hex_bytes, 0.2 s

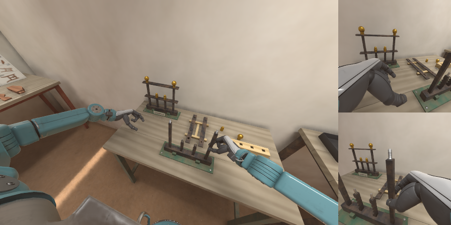R 204 488 299, -59 74 31, 38 -8 92, 3, tips 16 32 124, 17 55 126, 6 45 63. L -171 478 436, 66 71 -25, -35 0 -94, 36, tips 15 -11 124, 15 -82 125, 6 -43 75. Base. Head 21 42. Camera 656, 0 67 75, 100 0 0

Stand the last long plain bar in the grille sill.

7CF80481E8157F480DFFF800800800800800800800800800800800800800800800A0C800800800800800800800800800800800800800800
